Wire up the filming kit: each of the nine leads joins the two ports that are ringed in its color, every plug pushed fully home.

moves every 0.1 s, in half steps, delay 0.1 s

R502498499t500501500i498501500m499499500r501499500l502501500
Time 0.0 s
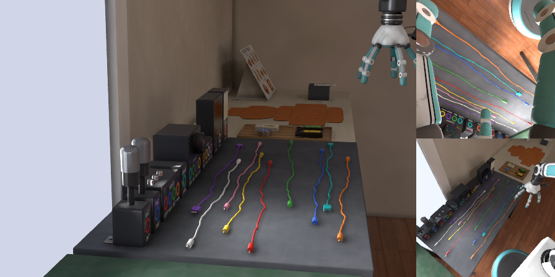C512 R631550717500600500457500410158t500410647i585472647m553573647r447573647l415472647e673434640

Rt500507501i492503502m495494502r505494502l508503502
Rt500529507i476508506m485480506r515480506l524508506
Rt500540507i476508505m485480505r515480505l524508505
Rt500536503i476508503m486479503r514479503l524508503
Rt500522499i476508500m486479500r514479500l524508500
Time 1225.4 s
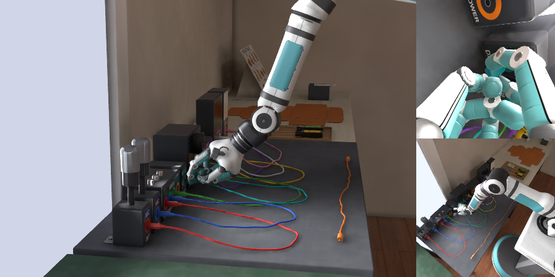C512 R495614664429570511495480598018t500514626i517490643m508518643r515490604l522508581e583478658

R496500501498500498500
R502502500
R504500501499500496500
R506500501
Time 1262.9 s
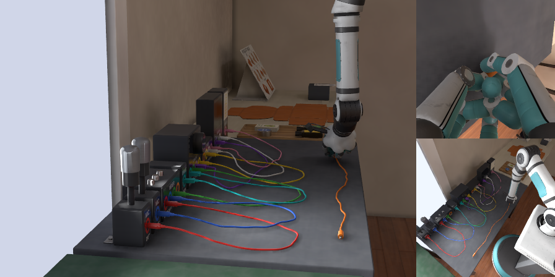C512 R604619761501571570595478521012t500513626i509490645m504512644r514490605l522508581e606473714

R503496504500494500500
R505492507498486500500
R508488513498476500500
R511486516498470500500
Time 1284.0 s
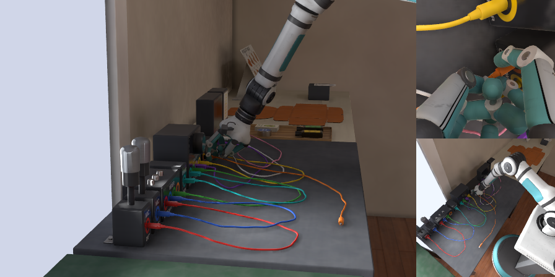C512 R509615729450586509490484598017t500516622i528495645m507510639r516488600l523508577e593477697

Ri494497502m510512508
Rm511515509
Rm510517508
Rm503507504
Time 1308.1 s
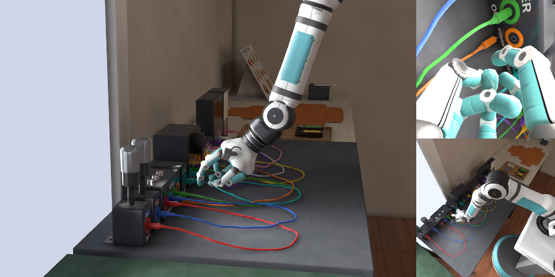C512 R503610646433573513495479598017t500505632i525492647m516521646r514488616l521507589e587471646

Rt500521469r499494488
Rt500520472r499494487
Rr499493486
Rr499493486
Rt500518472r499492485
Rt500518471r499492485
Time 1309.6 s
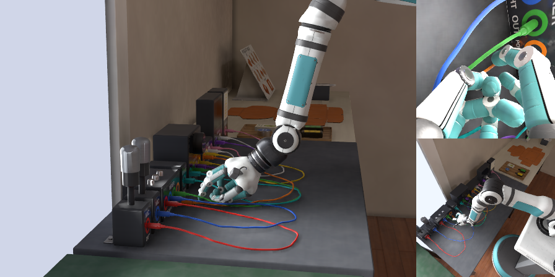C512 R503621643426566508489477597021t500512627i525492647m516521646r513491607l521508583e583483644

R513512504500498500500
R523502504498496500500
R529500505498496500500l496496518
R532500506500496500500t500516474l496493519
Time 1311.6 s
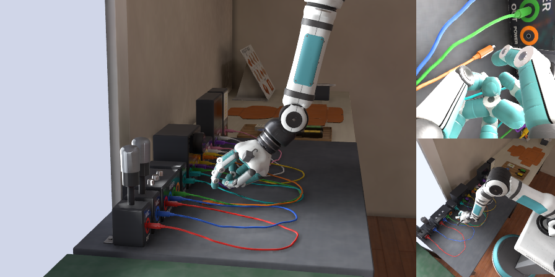C512 R511611646432573503481479596021t500512627i525492647m516521646r514490606l522507581e587470649

Rt500516476
hold
Rt500501500r496496506
Rt500479512r495498508
Rt500480510r495498508
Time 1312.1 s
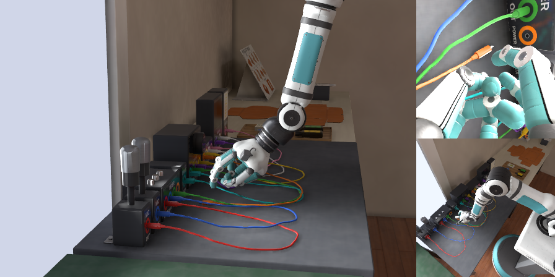C512 R511611646432573503482479596021t500512628i525492647m516521646r513490607l522507582e587469649

Rt500479510r496500509
Rt500483506r498501507
Rt500488504r499501507
Rt500493503r499502507
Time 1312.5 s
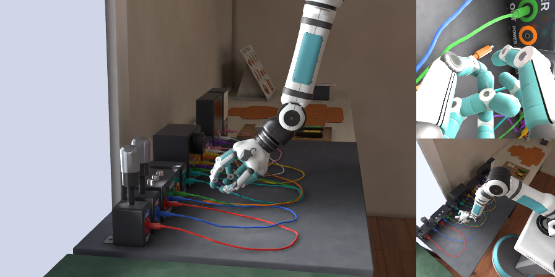C512 R511611646432573503482479596020t500486641i525492647m516521646r507489620l520507592e587469649

Rr499502507
Rt500498502r498503507
Rt500498501
Rt500497502
Rt500497502
hold
Rt500509501r504495491
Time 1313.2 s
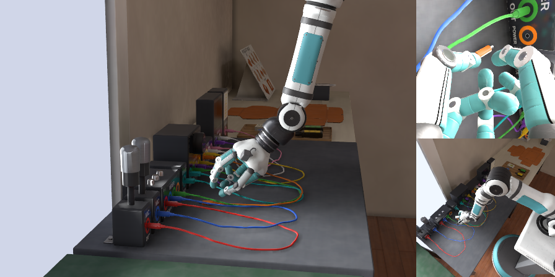C512 R511611646432573503482479596024t500476647i525492647m516521646r505493631l520506593e587469649

Rt500523493r507491486
Rt500532480r507491485
Rt500534469r505493487
Rt500529468r502494488
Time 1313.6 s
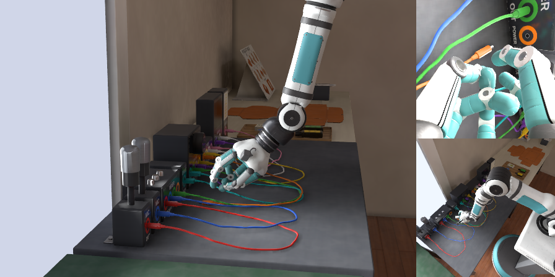C512 R511611646432573503482479596014t500499637i525492647m516521646r512488619l520506591e587469649

Rt500524472r500494489
Rt500522468r499493488
Rt500520470r499493488
Rt500519474r499493488
Rt500518474r499493487
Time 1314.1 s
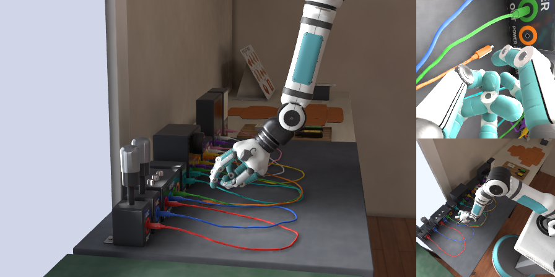C512 R511611646432573503482479596020t500510629i525492647m516521646r514490611l521508586e587469649

Rr499493487
Rt500518473r499493486
Rt500518472r499492486
R500500500r499492485
R487512494500506502500t500517475
R478526490501512506500r498493485
R478536490499512506500
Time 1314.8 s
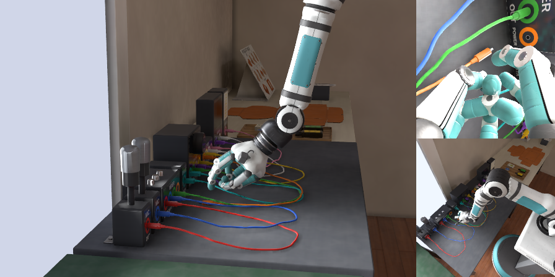C512 R508614645431572507487478597021t500511628i525492647m516521646r514490608l521508584e586473647

R484538493499510504500t500516474
R493534497t500516473r498492485
R500526500r498492486
R500512502t500516473
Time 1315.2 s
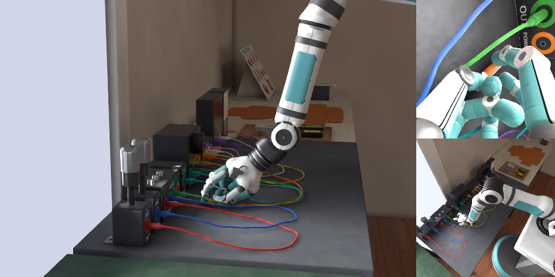C512 R505622644430571509491478597021t500512627i525492647m516521646r514491607l521508583e584480645

R502504502t500516476
Rt500516476
hold
Rt500516475i490503500m494492500
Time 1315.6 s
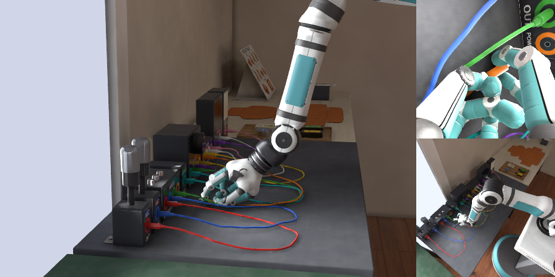C512 R505623644430571509491478597021t500512627i525492647m516521646r514491606l521508582e584482644

Rt500516474
Rt500516473
Ri492503498m495493499
Rt500516476i489505496m494490498
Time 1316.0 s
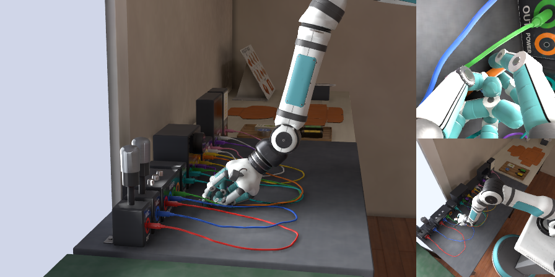C512 R505622644430571509491478597017t500512626i519493648m512517648r514490606l521508582e584482644

Ri486506494m494488497
Ri484508492m493486494
Ri485510490m493484492
Rt500515474i486511490m495484491
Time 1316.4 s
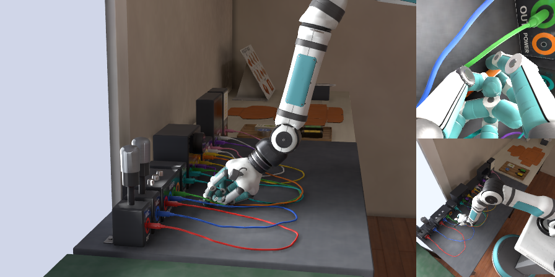C512 R505622644429570510492478597015t500513627i515493648m508515649r514491606l521508582e584482644

Rt500515473i489512491m499485492
Ri491513491m502486493
Rt500515476i493515492m505485493
Ri493515492m505484493
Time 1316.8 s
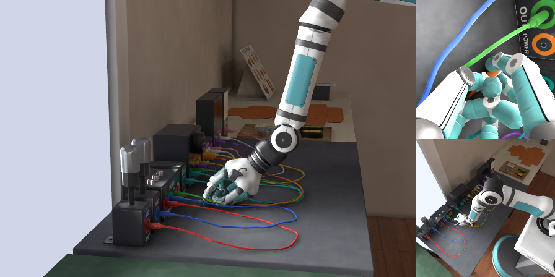C512 R505622644429570509491478597016t500512626i515494646m510516648r514490605l521508582e584482644

Ri493516493m505481492
Rt500515475m503479490
Ri491516494m501477489
R503500504t500515474i490516494m499475488
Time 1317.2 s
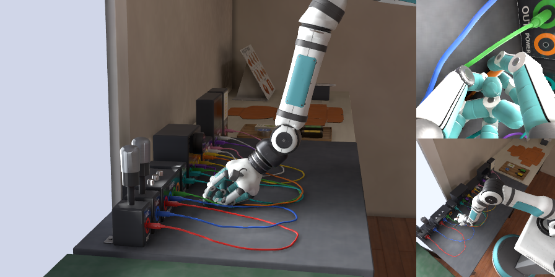C512 R505622644429570509491478597017t500513626i517495646m511516647r514490605l521508582e584482644

R503498504
R503494504
R502490502
R502484502
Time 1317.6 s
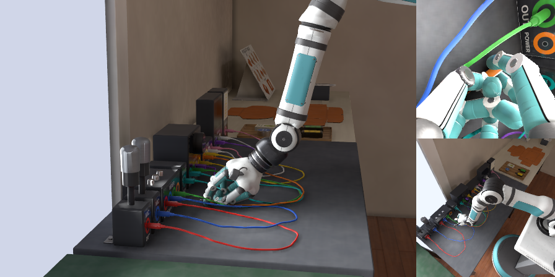C512 R505621644430571509491478597015t500512626i516493648m509513646r514490605l522508581e584481645

R502482502
R502486502
hold
hold
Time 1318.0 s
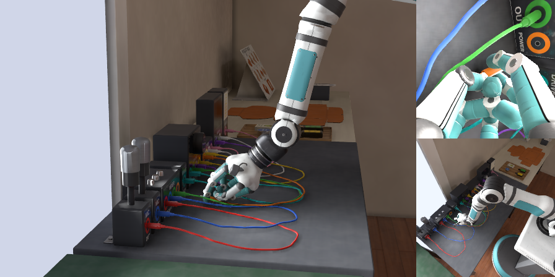C512 R505619644430571509491478597014t500512626i517492649m508512646r514490605l522508581e584479645

hold
R494490503501502496500
R485480507500504490500
R475474507497506484500
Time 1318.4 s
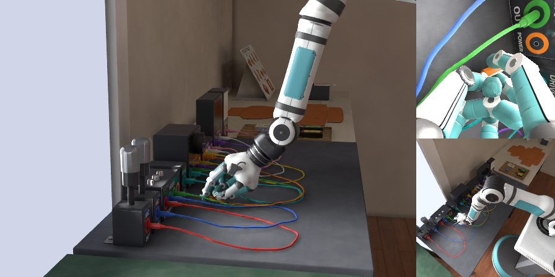C512 R504618644432572510492478597014t500513626i517492649m508512646r515490605l522508581e585478645

R471476506496506480500
R472480503497504482500
R480486500497502486500
R489490498499502492500
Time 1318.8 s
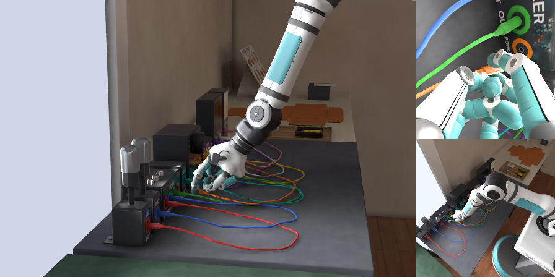C512 R498614645442581511493481598012t500513625i518492649m507510645r515490605l522508581e585475646

R498494498
hold
hold
R513506506500494502500
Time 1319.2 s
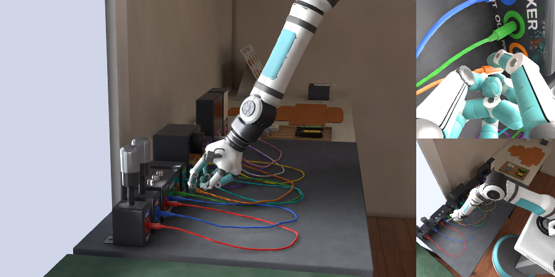C512 R497613645444582511493482598012t500513626i518492649m506510644r515490605l522508581e585475646

R523514506501490504500
R527518505499488506500
R529520505499486506500
R528520507501486506500
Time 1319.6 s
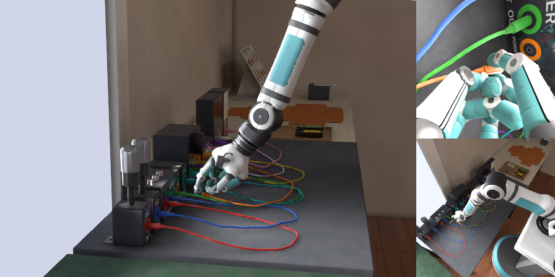C512 R502617645440580506485481597012t500513625i519492649m506510644r515490604l522508581e585476648

R525520505501488506500
R521518504499490504500
R517514503499492504500
R511508502500494502500
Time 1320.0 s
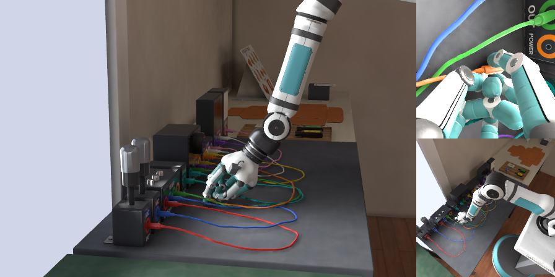C512 R506621646437578501478480596012t500513626i519492649m507510644r515490604l522508581e584478650

R506504501500498500500
hold
hold
Rt500515476i504499500m506508500
Rt500515475i505498500
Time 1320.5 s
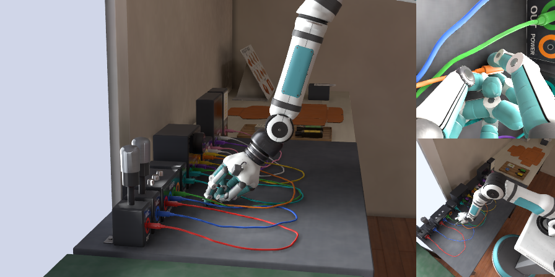C512 R506621646437577501477480595013t500513626i519492649m507510644r515489604l522508581e584478650

Ri506498500m506508499
Ri503498500m506508499
R502498502i500499501m506508499
Rt500515476i499501499m504505501
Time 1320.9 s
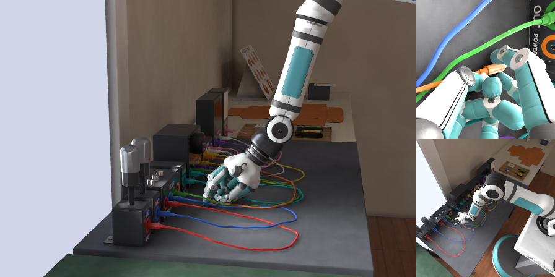C512 R507622646437578501477480595021t500513625i525490650m514520643r515489604l522508581e584478650

Ri499502498m501501502
Ri499502497
Rm499499502
Rt500515474i501500499m499499501
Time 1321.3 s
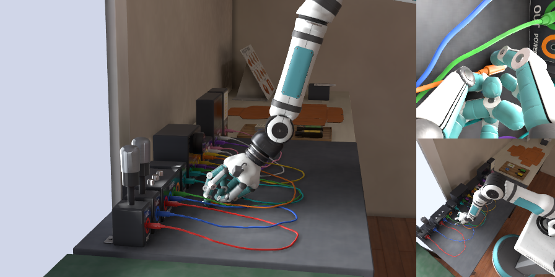C512 R507622646437578501477480595024t500513626i523492648m517523645r515490604l522508581e584478650

Rm499499501
hold
Rt500515477i501500500
R502496502
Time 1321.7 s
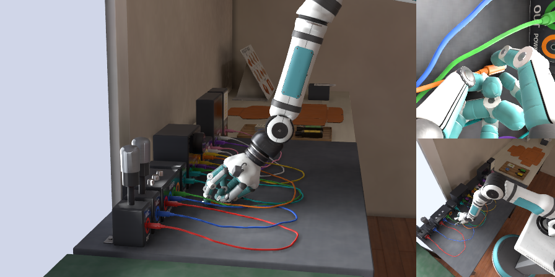C512 R507622646437578501477480595023t500513625i524492647m516522646r515489604l522508581e584478650

R502484502
R504472501t500515476
R510462500501504504500t500514475
R518460497499508506500t500514474
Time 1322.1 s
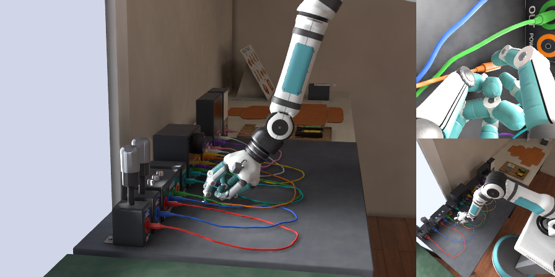C512 R507618646437578501478480595023t500514626i525492647m516522646r515490604l522508581e585474650

R523458494500514508500
R525460493500516510500t500514477
R524466496501514508500
R520472498501510506500
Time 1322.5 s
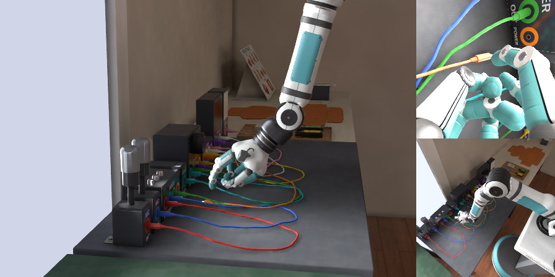C512 R511611645433574507487480597023t500513625i525492647m516522646r515489603l522508580e588468646

R512484500501506504500t500514476
Rt500514475
hold
hold
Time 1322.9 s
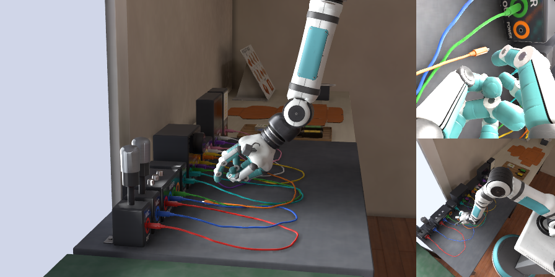C512 R513607645431572510492479597023t500513625i525492647m516522646r515489603l522508580e589466644

Rt500502500r495497508
Rt500479515r493499511
Rt500481511r493500511
Rt500481509r494501511
Rt500483506r498502508
